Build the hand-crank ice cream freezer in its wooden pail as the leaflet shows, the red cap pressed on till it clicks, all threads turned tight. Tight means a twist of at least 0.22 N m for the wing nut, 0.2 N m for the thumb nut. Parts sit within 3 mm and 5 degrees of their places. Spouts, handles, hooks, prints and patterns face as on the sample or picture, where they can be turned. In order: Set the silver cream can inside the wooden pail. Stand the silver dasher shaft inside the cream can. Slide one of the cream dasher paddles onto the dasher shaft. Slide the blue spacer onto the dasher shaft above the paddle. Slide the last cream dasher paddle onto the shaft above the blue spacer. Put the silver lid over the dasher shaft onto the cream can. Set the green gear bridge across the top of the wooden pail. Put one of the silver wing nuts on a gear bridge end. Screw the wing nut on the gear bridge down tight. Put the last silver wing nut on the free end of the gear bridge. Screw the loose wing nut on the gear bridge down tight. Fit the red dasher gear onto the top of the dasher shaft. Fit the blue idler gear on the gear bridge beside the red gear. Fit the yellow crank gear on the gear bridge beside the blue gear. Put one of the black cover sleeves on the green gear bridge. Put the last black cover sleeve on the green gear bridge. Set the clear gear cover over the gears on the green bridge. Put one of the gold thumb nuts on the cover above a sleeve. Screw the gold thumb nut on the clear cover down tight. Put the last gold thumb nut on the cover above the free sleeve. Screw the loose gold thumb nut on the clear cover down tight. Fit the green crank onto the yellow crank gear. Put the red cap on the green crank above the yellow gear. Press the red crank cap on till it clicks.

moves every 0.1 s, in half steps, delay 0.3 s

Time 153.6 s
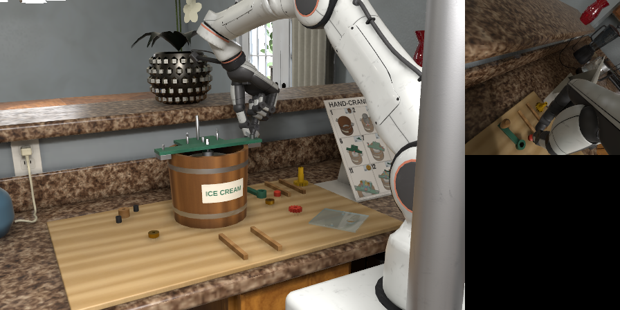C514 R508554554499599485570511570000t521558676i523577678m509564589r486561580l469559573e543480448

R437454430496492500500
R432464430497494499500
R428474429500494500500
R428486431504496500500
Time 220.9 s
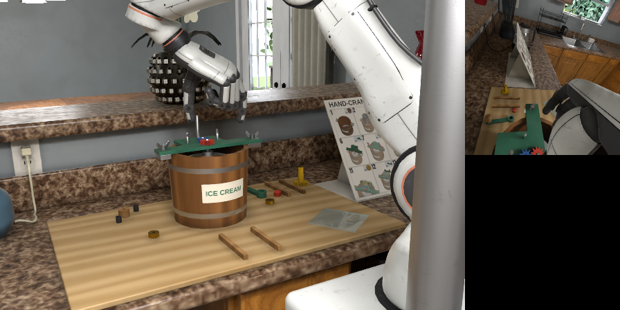C514 R494542525498596528600503496059t521511677i521621678m509562605r486557594l470556584e538472431

R572498492497504499500t500509500i500488500
R573502495497506499500t500509500i500488500
R574506504497506499500t500510500i500487500
R574508508497506499500t500510500i500487500
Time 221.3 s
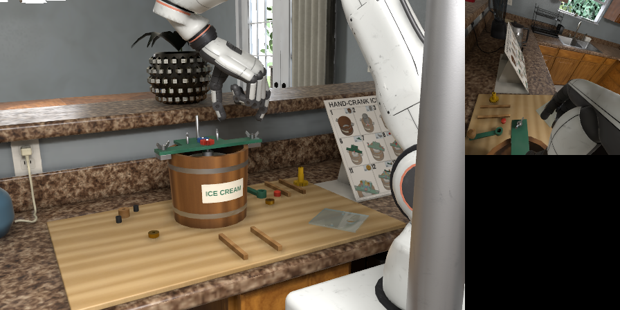C514 R510541523499596527600503493040t521523677i521607678m509562605r486557594l470556584e547466426

R570512514497506499500t500511500i500494500
R566516522499506498500t500511500i500494500
R562524528499506498500t500501499i500496499
R556528534499506498500t500503498i501491498m500500498r500500498l500500499
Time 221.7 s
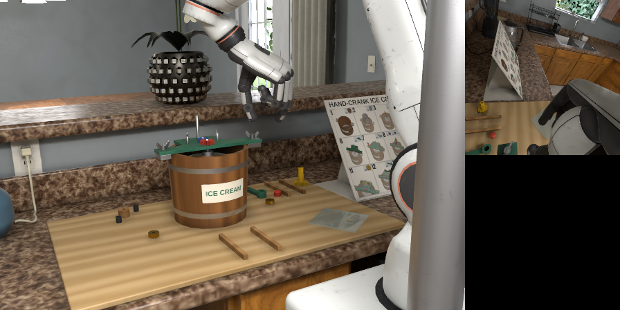C514 R527543524500597525599503489018t521536677i522591678m509562605r486557594l470556584e554464424

R548530541499506498500t500504500i500499500m499500500r499500500l500500501
R543532546499506498500t500502501
R536536548499506498500t500502501m500500501r500500501
R528536551499506498500t500501500i500498500
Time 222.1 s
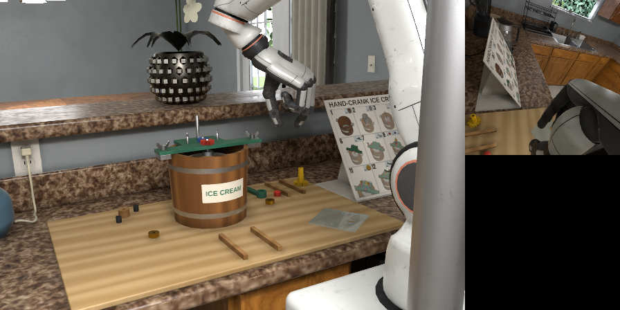C514 R538548531501597524599502485010t521541676i522584677m509562604r486557593l470556584e555465429

R523538553499504498500t500502500i500501500
R519538555500504500500t500502500i500501500
R513538557500504500500
R511538556500504500500
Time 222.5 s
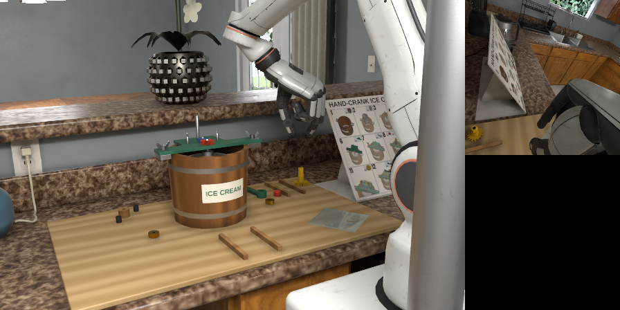C514 R546557542503597522598501481008t522544677i522586678m509562605r486557594l470556585e553471440

R507538557502504499500
R505538558502504499500
R503538559
R501538559500502500500
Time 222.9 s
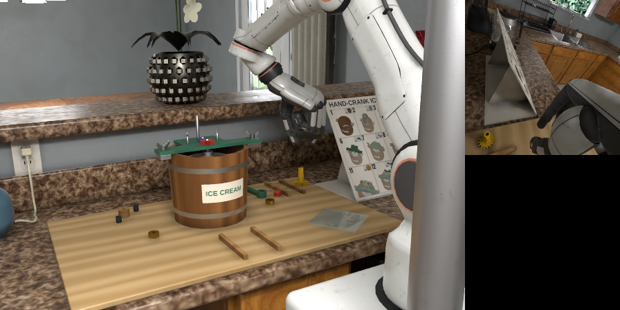C514 R549566555505598521597500477007t522546677i522587678m509562605r486557594l470556585e550480453

R501536558
R502536555503502501500
R500534545503502501500
R499532530
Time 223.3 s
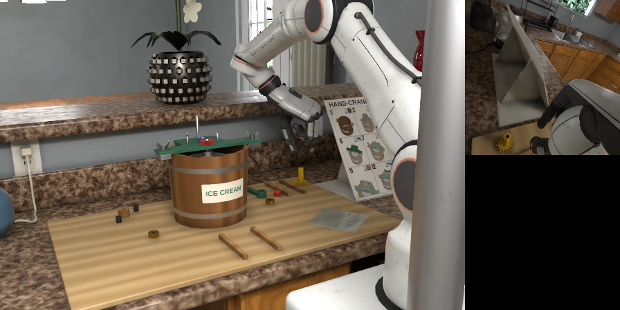C514 R549576570506598519597499474007t522546677i522587678m509562605r486557594l470556585e548494465

R499524515
R500516504503500501500
R500506500
hold
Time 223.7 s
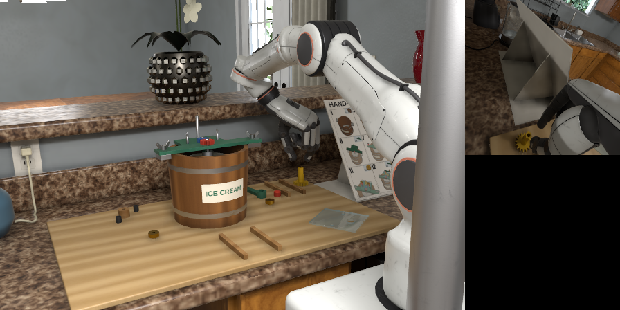C514 R549583577506598519596500473007t522546677i522587678m509562605r486557594l470556585e546505472

R501498497
hold
hold
hold
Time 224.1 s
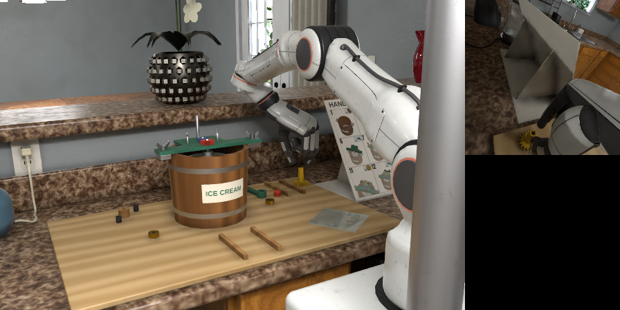C514 R549584577505598520596500473007t522546677i522587678m509562605r486557594l470556585e546505472

hold
R499498498
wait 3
R504504500
R508510503
R507520508499502498500
R507524506
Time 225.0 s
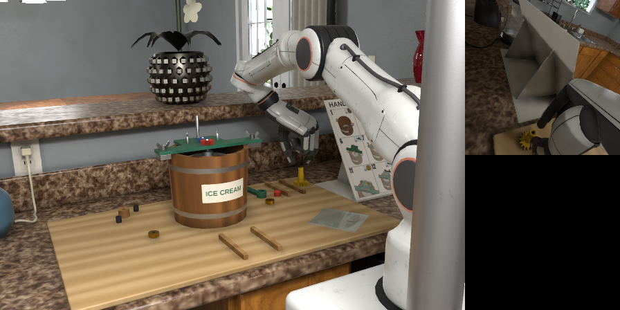C514 R549585578505598520596500473007t522546677i522587678m509562605r486557594l470556585e546505472

R503524503500500500500
R502516499
hold
R501500497
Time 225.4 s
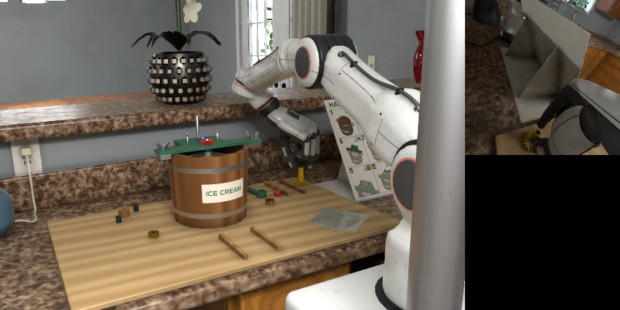C514 R550590579506598520596499473007t522546677i522587678m509562605r486557594l470556585e546509474

hold
hold
Rt499505500i500495500
hold
Rt500505500i501494500
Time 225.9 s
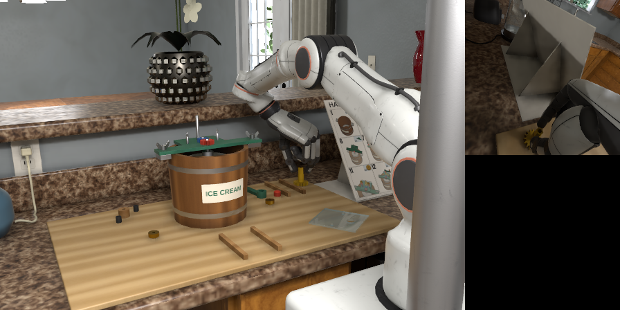C514 R550591579506598520596500473007t522546677i522587678m509562605r486557594l470556585e546509474

Rt500505500i501494500
Rt501504499i501495499r500500499l500500499
Rt501509497i501492497m500500496r500500496l500500496
Rt502513495i502488495l501500496
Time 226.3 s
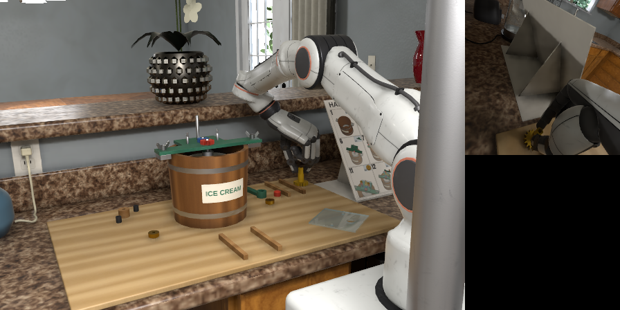C514 R550591579506598520596500473001t521550677i523582679m509562605r486557594l470556585e546509474

Rm500500495r500500496l501501496
Rt501513496i502487496m500500495r500500496l501501496
Rr500500496
Rm500500496r500501496l501501497
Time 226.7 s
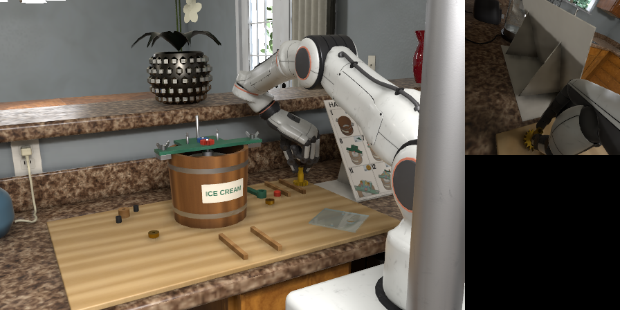C514 R550591579506598520596500473000t521551676i523581678m509562601r486557590l470556581e546509474

Rm500500496r500501496l500501497
hold
R501492497m500500496r499501496l500501497
R501482497m500500496l500501497
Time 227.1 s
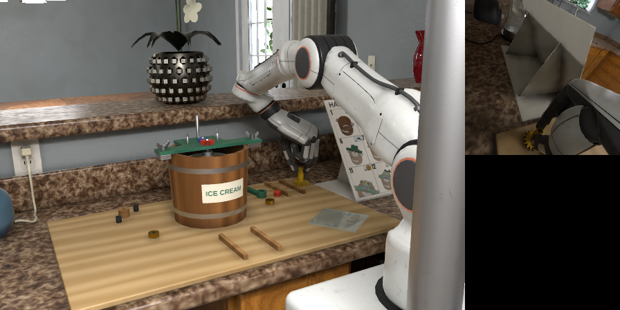C514 R550591579506598520596500473000t521551676i523581678m509562596r486557585l470558576e546509474

R495464493500498500500
R484446487500494500500m500501497r500502498
R465434475500490500500
R448434464500484500500
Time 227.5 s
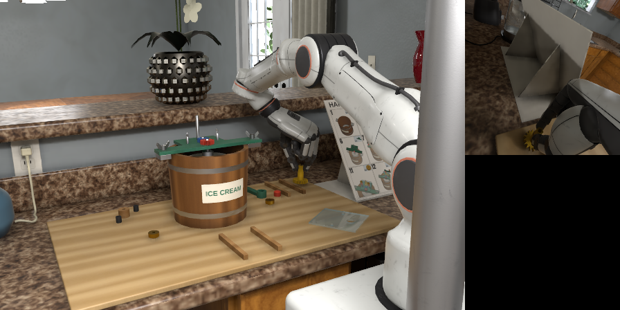C514 R549586578506598520597500474000t521551676i523581678m509563591r486558581l469559573e546507473

R434436457500480500500t502513497r499502499
R433438455500480500500
R433438455500480500500
R435436454498478501500
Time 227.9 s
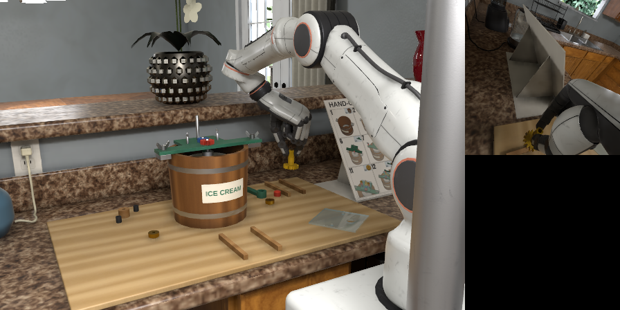C514 R539573572503598521599500485000t521551676i523581678m509564589r486560580l469559573e544495465

R435434454498478501500
R434434457498480501500
R436436456498480501500
R436434456500480500500
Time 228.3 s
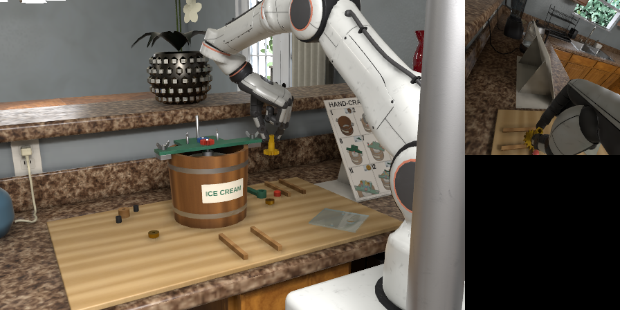C514 R524559562500598521600500501000t521551677i523581678m509564589r485561580l469559573e541485454

R439434457500480500500
R436436456498478501500
R436436456498478501500
R436436456500478500500
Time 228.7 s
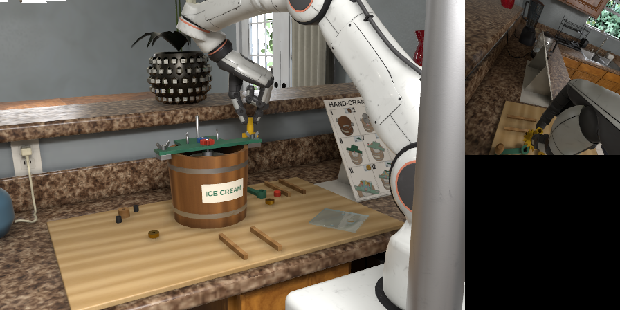C514 R509545553497598521599499517000t521551677i523581678m509564589r485561580l469559573e539479445

R434438457500476500500
R431444456499474503500
R433456459501474502500
R439470464501476502500
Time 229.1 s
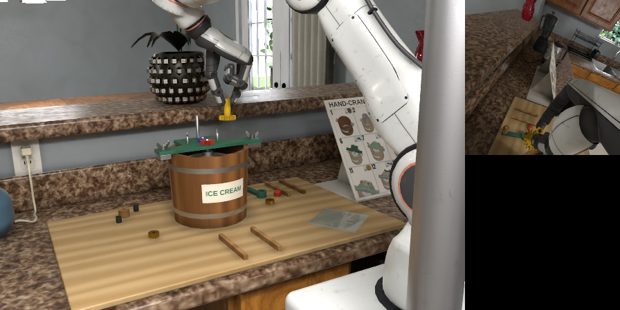C514 R493531544494598519594499534000t521551677i523581678m509564589r485561580l469559573e537476438

R453490473501480502500
R478510487
R496516495501496502500
hold
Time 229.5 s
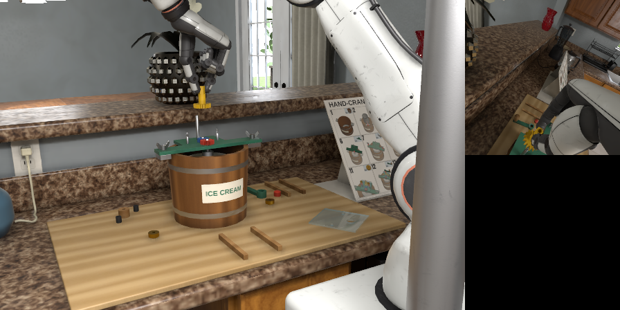C514 R479525536490598518586499551000t521551677i523581678m509564589r485561580l469559573e535474433

hold
hold
hold
hold
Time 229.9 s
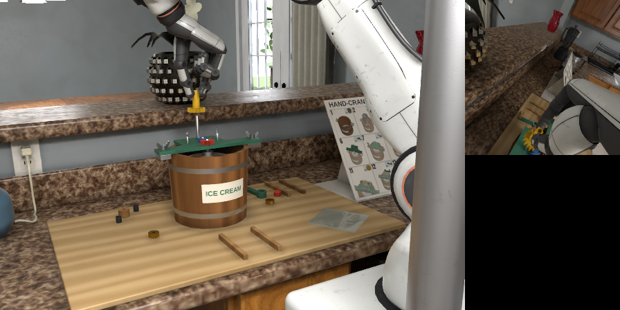C514 R478527535490598518586499552000t521551677i523581678m509564589r485561580l469559573e535473432

hold
R504498500
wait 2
R504498499
hold
Rt503513496
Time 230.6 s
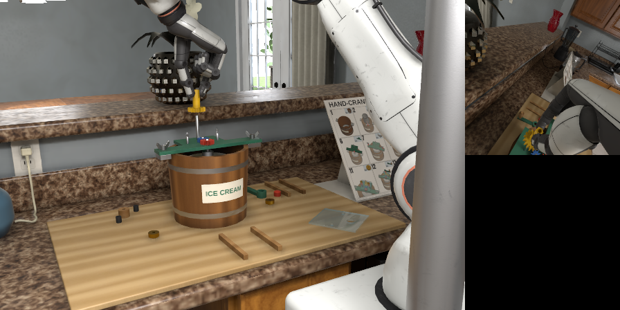C514 R479527536490598518586499552000t521551677i523581678m509564589r485561580l469559573e536473432

R503502497499504498500
R501508497499510498500
R499510498501510497500
R501510497
R503510497
R506510498
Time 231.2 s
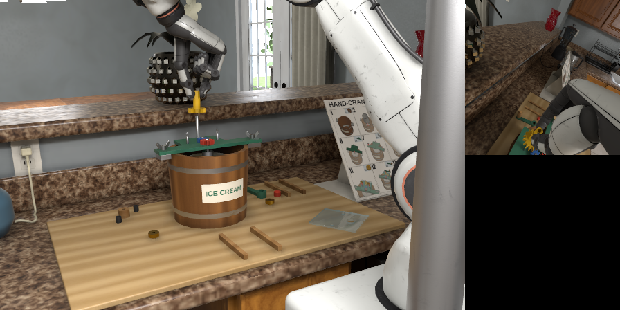C514 R478529535492598519588498547000t522551677i523581678m509564589r485561580l469559573e533475434

R504508500
hold
hold
hold
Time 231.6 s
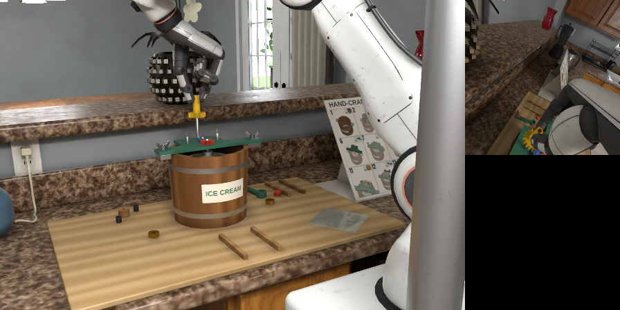C514 R478531535492598519588498547000t522551677i523581678m509564589r485561580l469559573e533475433

R504508499
R504520499
R504532499
R504538499
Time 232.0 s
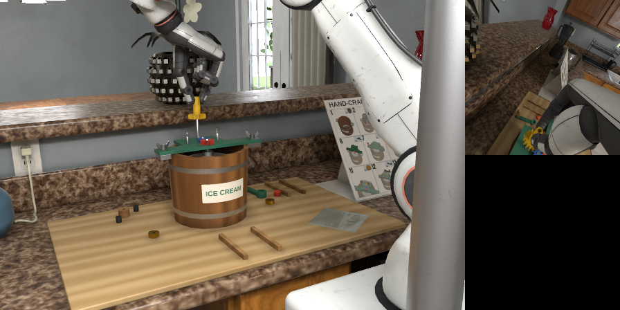C514 R478532535492598519588498547000t522551677i523581678m509564589r485561580l469559573e533475434

R504534499
R504524499
R504510499
R504502499
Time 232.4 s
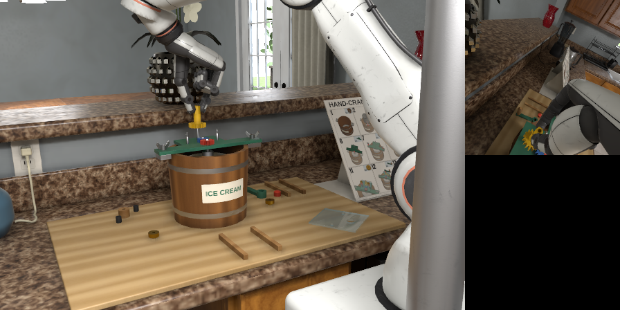C514 R478540535492598519588498547000t522551677i523581678m509564589r485561580l469559573e533475433

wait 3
R504500499
R504504499
R502508499
R502510499
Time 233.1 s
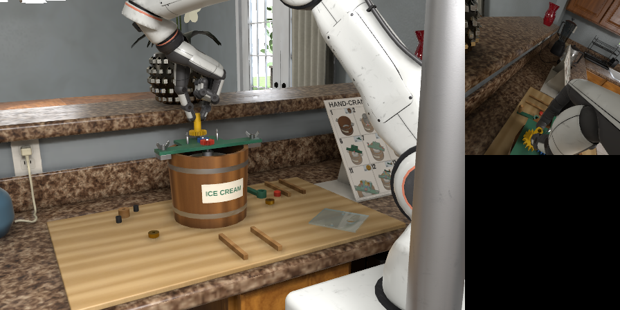C514 R478542535492598519588498547000t522551677i523581678m509564589r485561580l469559573e533475433

R504510499
R504510499
R504508499
hold
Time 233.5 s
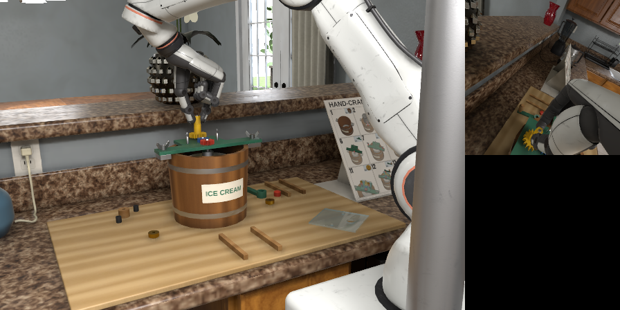C514 R478544535492598519588498547000t522551677i523581678m509564589r485561580l469559573e533475434

R504498499
hold
hold
Rt501513496
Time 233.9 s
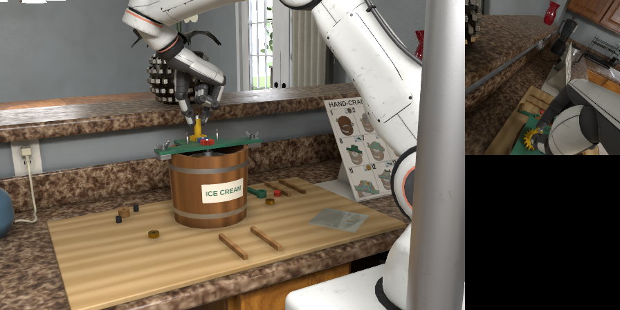C514 R478545535492598519588498547000t522551677i523581679m509564589r485561580l469559573e533475434

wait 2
Rt500510497i501490497
Rt500503499i500497499
Rt500499500i500501500
Rt500499500i500501500
Rt500498500i500502500
Rt500498500i500502500
Rt500495500i499505500m500499502r500499502l500499502
Rt500497500m500501506r500500505l500499504
Rm500499506r500498505l500498504
Rm499499510r500497509l501498507
Rm499499508r500498507l501498506
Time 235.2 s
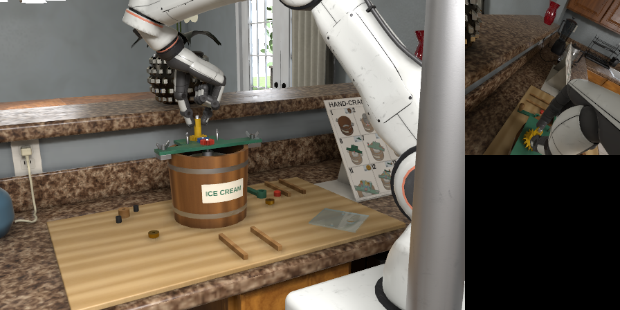C514 R479546535492598519588498547008t522545677i522587679m509563592r485560582l468558574e533475434

Ri500499500m499500507r500499507l501501504
R502496499m500500503r500500503l501500502
Rm500500503r500500502l501500502
Ri500499499r500500501
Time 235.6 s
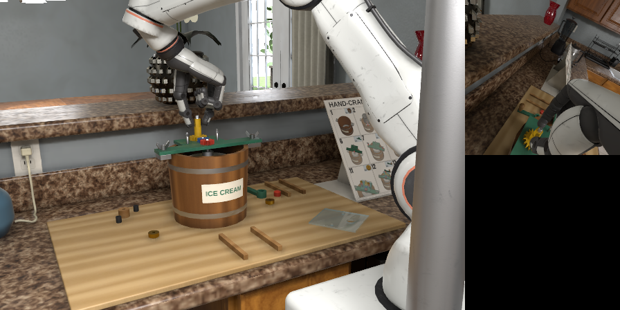C514 R479546535492598519588498547009t522545677i522588679m509562602r485558591l469556582e533475434

R504498499
Rm500500501l501499501
R504496499
R504486499
R502470499
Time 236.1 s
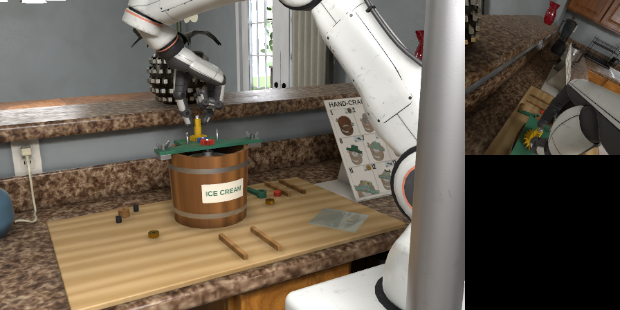C514 R478545535492598519588498547008t522545677i522586678m509562605r486557593l470556584e533475434

R498452501
R488444509498496501500
R461468526497488497500
R434500540496480495500
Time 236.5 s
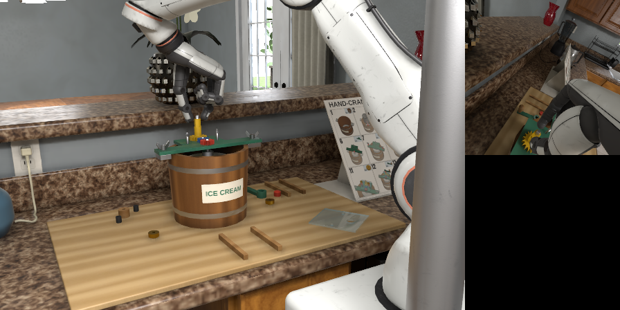C514 R478538536492598519588498547008t522545677i522586678m509562606r486557593l470555584e533475434

R414524544496474495500
R412534538497470497500
R417546523497466497500
R424556510497462499500
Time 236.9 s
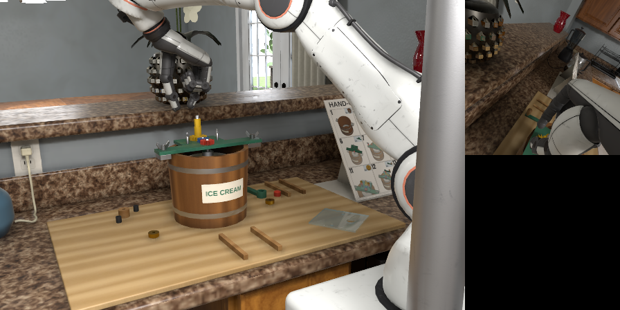C514 R465537543493599514581497558008t522545677i522586678m509562606r486557593l470555584e523488442

R434564495497462499500
R446566487497464499500
R452570482497464499500
R457574478497464497500
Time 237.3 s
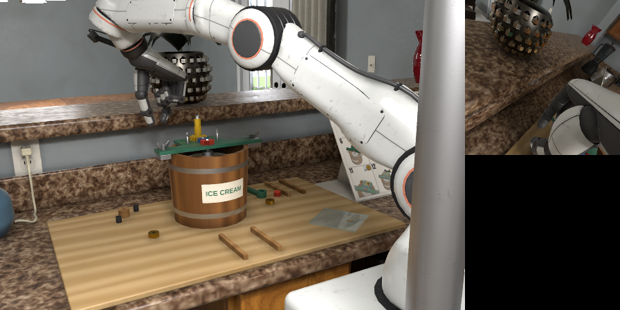C514 R447551545494600508561497580008t522545677i522586678m509562606r486557593l470555584e515498445

R467574474497464497500
R473576470496464495500
R485578467499464496500
R493582466499464498500
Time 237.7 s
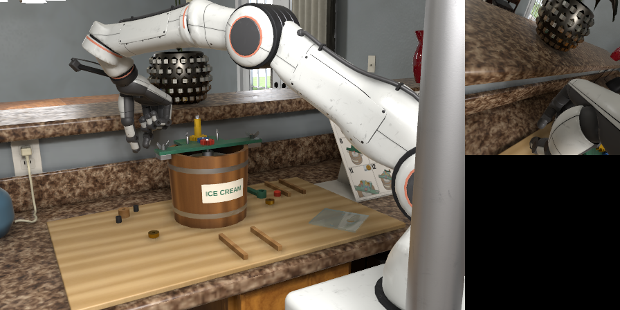C514 R439566541497600503540498592008t522545677i522586678m509562606r486557593l470555584e515496442

R503582469497466499500
R506576472497472499500
R506556483498484501500
R505536490499492503500
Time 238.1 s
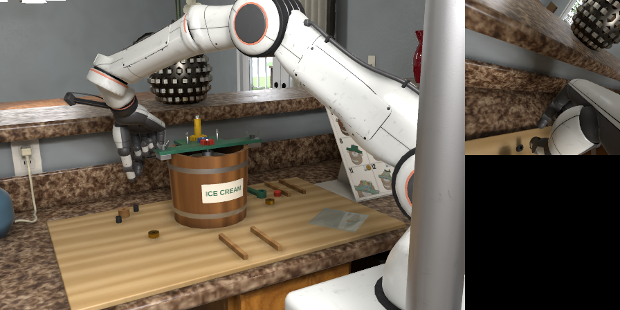C514 R436584534500600501514499599008t522545677i522586678m509562606r486557593l470555584e517491440

R506516498
R504504499
hold
hold
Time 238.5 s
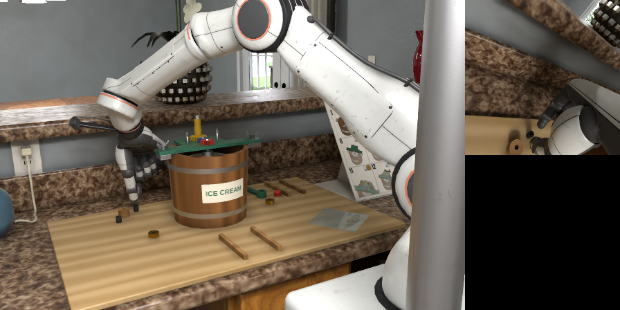C514 R437593531500600500506500600008t522545677i522586678m509562606r486557593l470555584e518491440

hold
R502502499
R501506502
R499508503
R497508503
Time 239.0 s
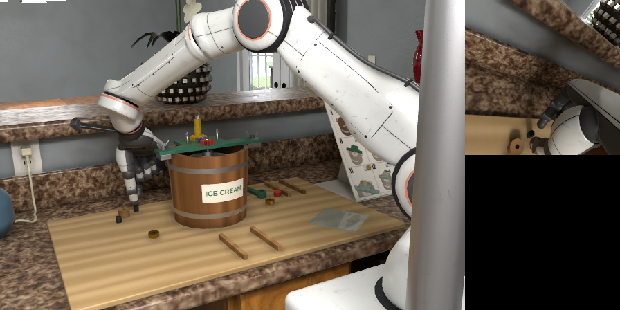C514 R437593531500600500506500600008t522545677i522586678m509562606r486557593l470555584e518491440

R498508501
R502510499
R504508499502500499500
R504508499
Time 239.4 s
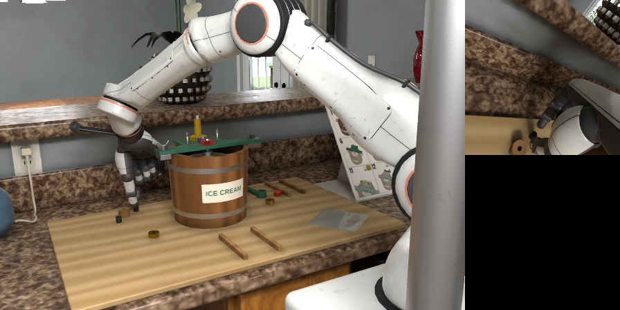C514 R436595532500600500506500600008t522545677i522586678m509562606r486557593l470555584e516493440

R502508499
R502510499
R502510499
R502510499
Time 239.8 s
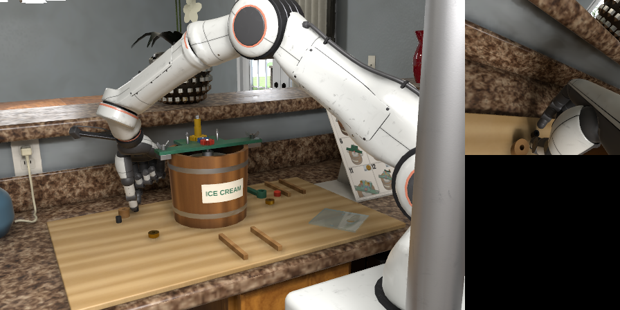C514 R436598532500600500506500600008t522545677i522586678m509562606r486557593l470555584e516493441

R504510499
R504498499
hold
hold
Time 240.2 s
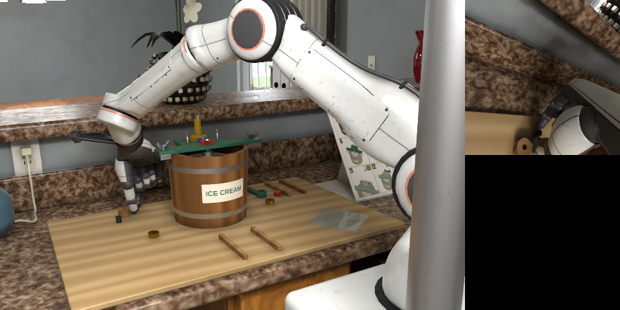C514 R436600532500600500506500600007t521546677i522586678m509562606r486557593l470555584e515494441

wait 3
Rt500503499i500499500
Rt500506500i500496501
hold
Ri500495500
Ri501492499
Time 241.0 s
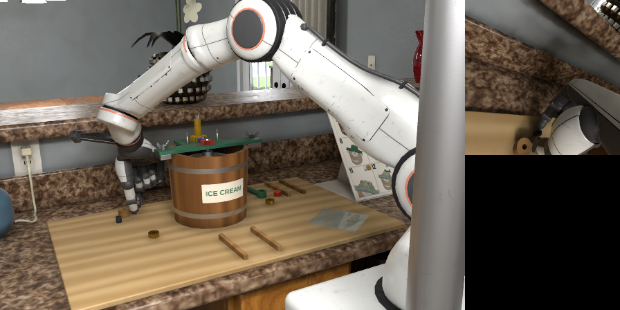C514 R436600532500600500506500600004t522548676i522586678m509562606r486557593l470555584e515494441

Rt500504498i501493498m500500499
Rt501510497i502490497m500500496r500500496l500501497
Rt501515495i502488495m500499495l501500496
Rm500500495r500500496l501501496
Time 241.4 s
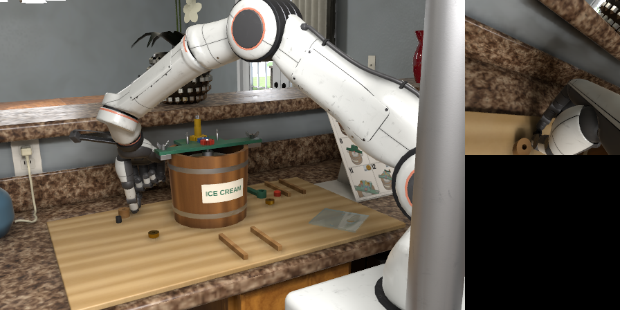C514 R436599532500600500506500600001t522550677i523581679m509562605r486557593l470555584e515494441

Ri502488496m500500495r500500496l501501496
Rm500500496r500501496
Rm500500496r500501496l500501497
Ri502487496m500500496r500501496l500501497
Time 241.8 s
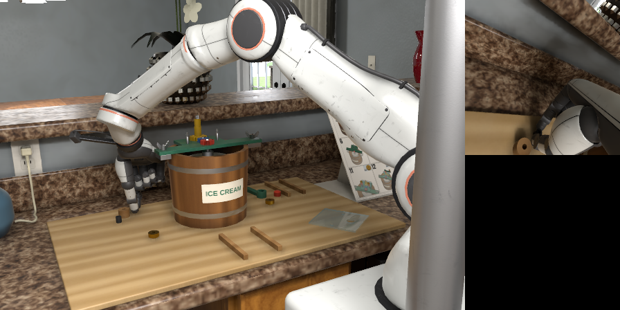C514 R436600532500600500506500600000t521552676i523581678m509562598r486557588l470557579e515494441

R502496499
R502488499m500500496r500501496l500501497
R504476500
R508454510m500501496r500501497l500501498
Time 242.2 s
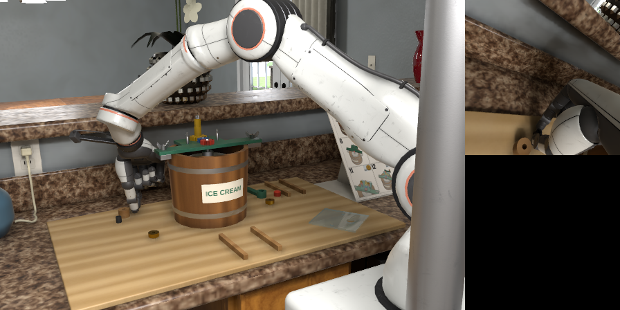C514 R436599532500600500506500600000t521552676i523581679m509562595r486558584l469558575e515494441

R513436523
R523422543497498499500m500501497r499502498l500501499
R534422560
R541422568
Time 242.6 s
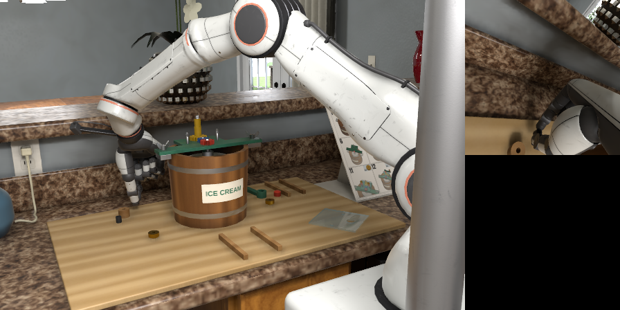C514 R437589536500600500506500600000t521552676i523581679m509563590r486559580l469559573e518492441

R544424564499498498500
R551420560
R557422553
R567424541500500500500
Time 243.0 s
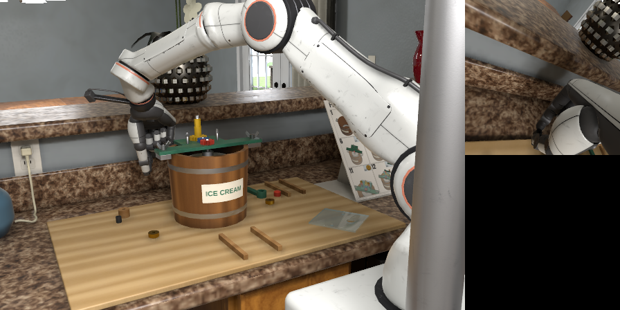C514 R446572550502600499504501600000t521552676i523581679m509564589r485560579l468560572e522491446

R577428528
R586432512t503513497r500501500
R590438495
R592444477
